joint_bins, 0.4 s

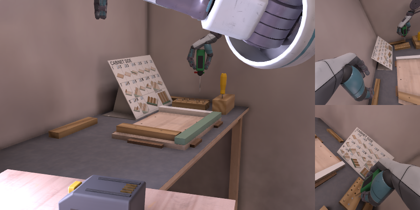R joints 118 49 -99 69 113 -54 -31, 895 -346 1074, 0 0 -100, 72 69 0, 36, tips 23 28 153, 31 84 155, 7 85 155. L joints 144 59 -102 101 97 -68 19, 733 277 1313, 0 1 -100, -91 41 1, 46, tips 21 -25 153, 29 -91 154, 6 -92 155. Torso joints 484. Base. Camera -450 855 1259, 80 -56 -21, -57 -82 0

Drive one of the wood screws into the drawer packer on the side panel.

121 128 130 126 127 132 124 45 128 128 128 128 128 128 128 128 128 128 128 128 128 128 128 128 100 128 128 128 128 128 128 128 128 128 128 128 128 128
